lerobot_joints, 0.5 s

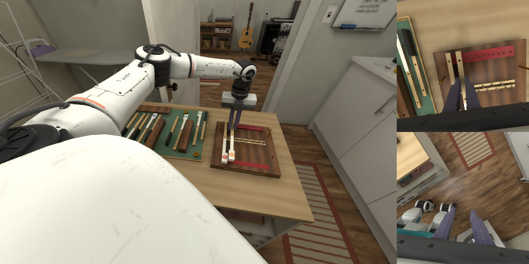R joints 87 70 -56 130 -70 114 -116, 310 -290 1075, 0 0 -100, -1 -100 0, 40. L joints 92 41 -104 65 -83 79 61, 577 330 894, 0 0 -100, 61 -79 0, 11. Torso joints 376. Base. Head 48 44. Camera 125 61 1349, 48 53 -70, 75 -67 0
{"right_j1.pos": 86.9, "right_j2.pos": 69.9, "right_j3.pos": -56.3, "right_j4.pos": 129.6, "right_j5.pos": -70.0, "right_j6.pos": 113.7, "right_j7.pos": -115.9, "right_grip.pos": 31, "left_j1.pos": 92.4, "left_j2.pos": 40.7, "left_j3.pos": -104.3, "left_j4.pos": 64.9, "left_j5.pos": -82.9, "left_j6.pos": 79.1, "left_j7.pos": 60.9, "left_grip.pos": 9, "t1.pos": 376.5, "forward.pos": 0.0, "left.pos": 0.0, "turn_left.pos": 0.0, "pan.pos": 48.2, "tilt.pos": 44.2}

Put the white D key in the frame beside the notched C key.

{"right_j1.pos": 86.9, "right_j2.pos": 69.9, "right_j3.pos": -56.3, "right_j4.pos": 129.7, "right_j5.pos": -70.0, "right_j6.pos": 113.7, "right_j7.pos": -115.9, "right_grip.pos": 31, "left_j1.pos": 91.2, "left_j2.pos": 40.5, "left_j3.pos": -104.4, "left_j4.pos": 64.5, "left_j5.pos": -83.2, "left_j6.pos": 78.0, "left_j7.pos": 60.8, "left_grip.pos": 0, "t1.pos": 376.5, "forward.pos": -0.1, "left.pos": 0.0, "turn_left.pos": 0.0, "pan.pos": 48.2, "tilt.pos": 44.2}
